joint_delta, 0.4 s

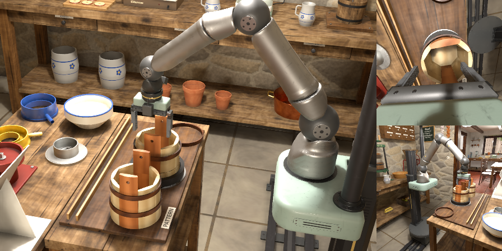R joints -7 32 -14 101 8 48 85, 560 -36 181, 0 -2 -100, -99 10 0, 108. Torso joints 501. Base. Camera 187 1356 1042, 15 -85 -50, -98 -20 4

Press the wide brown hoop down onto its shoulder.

R508506504496516503504500 B500500500
